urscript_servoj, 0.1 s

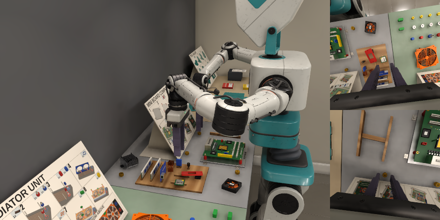R joints 98 43 -113 115 -92 71 -109, 399 -178 46, 0 0 -100, 0 100 0, 38. L joints 105 71 -97 122 98 -94 51, 371 310 168, 0 0 -100, 0 100 0, 40. Torso joints 401. Base. Camera 82 1303 722, 30 -88 -36, -95 -31 -3
servoj([1.7128, 0.7577, -1.9804, 2.0117, -1.6127, 1.2422, -1.9044]) # right
rq_move(178) # right
servoj([1.8359, 1.2415, -1.6917, 2.1261, 1.7113, -1.6371, 0.8817]) # left
rq_move(176) # left
set_torso([0.401])
set_base([0.000, 0.000, 0.0000])

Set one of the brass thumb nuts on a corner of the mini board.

servoj([1.7046, 0.7554, -1.9837, 2.0085, -1.6214, 1.2361, -1.9025]) # right
